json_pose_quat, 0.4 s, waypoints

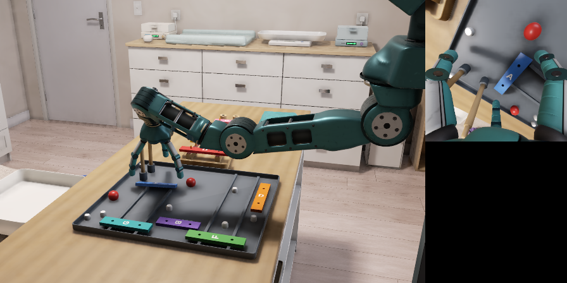R 678 -104 837, 1 -9 -100, -13 99 -9, 148, tips 0 -83 153, 72 41 152, -71 41 153. Base. Camera 207 997 1366, 25 -90 -35, -96 -27 0
{"arm": {"position": [0.678, -0.104, 0.837], "rotation": [0.001, -0.067, 0.997, -0.045], "gripper": 0.148, "thumb": [0.000, -0.083, 0.153], "index": [0.072, 0.041, 0.152], "middle": [-0.071, 0.041, 0.153]}, "base": [0.000, 0.000, 0.000]}

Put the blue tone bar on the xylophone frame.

{"arm": {"position": [0.678, -0.105, 0.811], "rotation": [0.001, -0.068, 0.997, -0.046], "thumb": [0.000, -0.082, 0.153], "index": [0.070, 0.040, 0.152], "middle": [-0.070, 0.041, 0.153]}}
